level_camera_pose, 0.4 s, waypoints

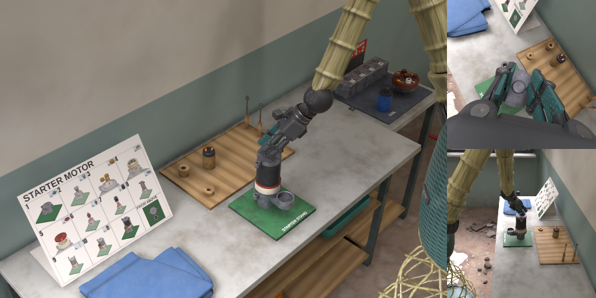R 134 1109 1406, -61 79 1, 1 -1 100, 33. Camera 1358, 0 62 78, 100 0 0
R533777601439579501501499600033

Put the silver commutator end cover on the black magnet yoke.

R534777601439579501501499600033
